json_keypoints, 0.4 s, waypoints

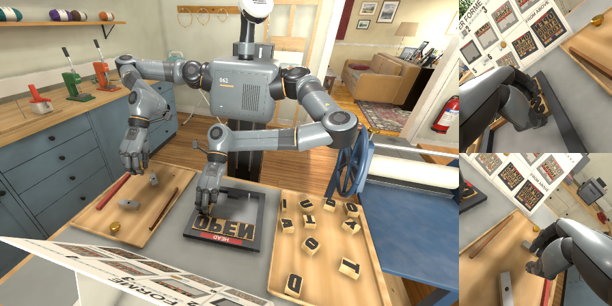R 505 -232 112, -1 -1 -100, 100 9 -1, 18, tips 17 29 124, 25 64 124, 6 64 124, -13 40 67. L 521 4 40, 11 0 -99, -99 -8 -11, 37, tips 17 -20 124, 26 -73 125, 6 -73 124, -13 -42 57. Base. Camera 945 201 538, -80 -23 -55, -29 96 2
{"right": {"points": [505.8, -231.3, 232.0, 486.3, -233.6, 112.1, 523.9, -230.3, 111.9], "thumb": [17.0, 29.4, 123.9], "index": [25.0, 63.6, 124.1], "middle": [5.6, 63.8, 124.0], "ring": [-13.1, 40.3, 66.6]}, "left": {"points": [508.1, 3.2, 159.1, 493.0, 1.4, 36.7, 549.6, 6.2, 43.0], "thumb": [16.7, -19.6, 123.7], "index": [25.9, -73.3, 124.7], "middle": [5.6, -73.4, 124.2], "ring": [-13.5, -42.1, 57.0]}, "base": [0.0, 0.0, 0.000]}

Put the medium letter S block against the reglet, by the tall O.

{"right": {"points": [505.8, -231.2, 232.0, 486.4, -233.6, 112.1, 523.9, -230.2, 111.9], "thumb": [17.0, 29.8, 124.3], "index": [24.9, 63.8, 124.1], "middle": [5.6, 64.0, 124.1], "ring": [-13.1, 39.6, 66.6]}, "left": {"points": [507.8, 2.3, 154.7, 500.4, 1.0, 33.0, 542.8, 4.5, 38.0], "thumb": [17.9, -32.8, 121.6], "index": [25.0, -66.4, 123.6], "middle": [5.6, -67.0, 122.5], "ring": [-13.2, -41.3, 57.4]}}
